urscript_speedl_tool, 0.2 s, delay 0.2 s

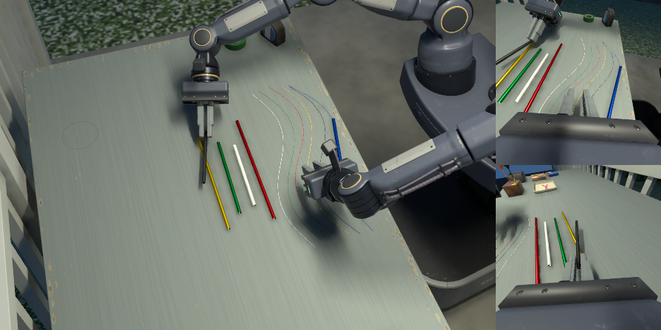R -119 1157 960, 0 51 -86, -100 0 0, 8. L 126 1132 832, -33 59 73, 91 0 42, 16. Camera 1196, -1 80 60, 100 2 0

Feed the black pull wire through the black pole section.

speedl(in_tool([-0.071, -0.177, -0.112, 0.47, 0.00, -0.29]), a=5) # right
rq_move(238) # right
speedl(in_tool([0.000, 0.000, 0.000, 0.00, 0.00, 0.00]), a=5) # left
rq_move(217) # left
